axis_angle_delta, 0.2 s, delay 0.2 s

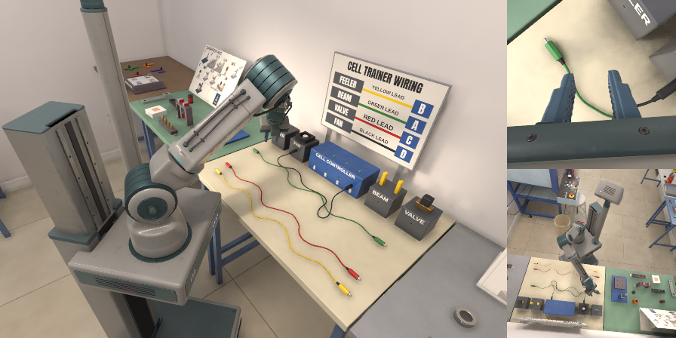R 285 575 950, -10 40 -91, 96 27 1, 34. Base. Camera 383 -471 1555, -13 80 -59, 98 18 4

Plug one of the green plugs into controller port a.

position: -2.9 0.5 -1.1; rotation: 0.00 -0.01 1.00 16.9
